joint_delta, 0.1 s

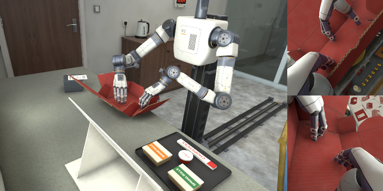R joints 41 25 -44 91 59 -70 -21, 566 -65 824, 0 1 -100, 48 88 1, 85, tips 15 -3 125, 22 97 126, 4 97 126, -13 98 121, -28 98 106. L joints 13 17 -35 121 8 -84 24, 466 65 814, 4 -1 -100, -95 31 -4, 96, tips 15 9 124, 21 -104 125, 4 -104 125, -12 -104 122, -28 -103 103. Torso joints 675. Base. Camera 1162 823 1366, -58 -69 -44, -78 62 6

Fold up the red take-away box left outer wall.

R487492494470495527476501t500500500i499500500m500500500r500500500l500501500 L510495503483513482497500t500500500i500500500m498503502l500500500 B500500500
